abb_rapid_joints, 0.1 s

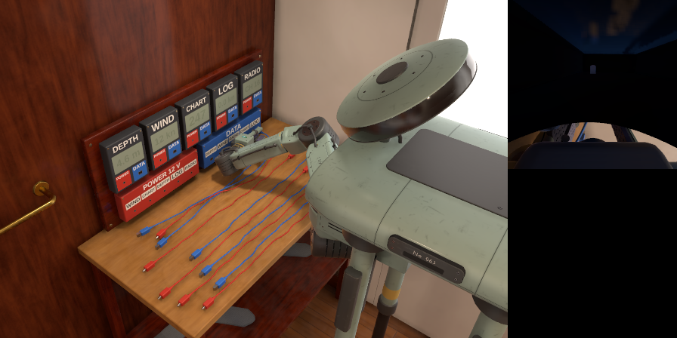R joints 56 99 -125 83 24 -93 34, 806 -445 850, 22 -97 -10, 2 -10 99, 20. Torso joints 613. Base. Camera -122 740 1832, 50 -62 -61, -78 -63 0
MoveAbsJ [55.6,98.7,-125.5,83.0,24.1,-92.6,34.2], vmax, fine, tool0;
g_MoveTo 20.2;
Set_torso [613.2];
Set_base [0.0,0.0,0.0];

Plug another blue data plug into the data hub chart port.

MoveAbsJ [57.2,100.6,-123.6,88.8,24.7,-95.8,35.0], vmax, fine, tool0;
